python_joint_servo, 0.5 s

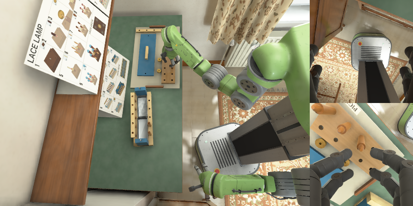R joints 61 -5 71 45 127 141 -52, 326 -591 133, 1 0 -100, -45 89 0, 26, tips 18 -21 146, 18 21 146, -18 21 147, -18 -21 146. L joints -16 -54 93 81 105 164 -149, 373 118 178, 0 0 -100, 0 -100 0, 126, tips 18 74 147, 18 -74 147, -18 -74 147, -18 74 147. Torso joints 757. Base. Camera 513 39 1213, -2 -34 -94, -96 27 -8
right.servo_j([1.056, -0.094, 1.233, 0.781, 2.211, 2.459, -0.899])
right.gripper.move(0.026)
right.move_thumb(0.018, -0.021, 0.146)
right.move_index(0.018, 0.021, 0.146)
right.move_middle(-0.018, 0.021, 0.147)
right.move_ring(-0.018, -0.021, 0.146)
left.servo_j([-0.279, -0.947, 1.622, 1.406, 1.833, 2.870, -2.598])
left.gripper.move(0.126)
left.move_thumb(0.018, 0.074, 0.147)
left.move_index(0.018, -0.074, 0.147)
left.move_middle(-0.018, -0.074, 0.147)
left.move_ring(-0.018, 0.074, 0.147)
torso.move(0.757)
base.move(0.000, 0.000, 0.000)

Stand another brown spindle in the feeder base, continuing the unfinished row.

right.servo_j([1.055, -0.082, 1.105, 0.842, 2.288, 2.352, -0.821])
right.move_middle(-0.018, 0.020, 0.147)
left.servo_j([-0.280, -0.972, 1.667, 1.389, 1.821, 2.884, -2.611])
torso.move(0.748)
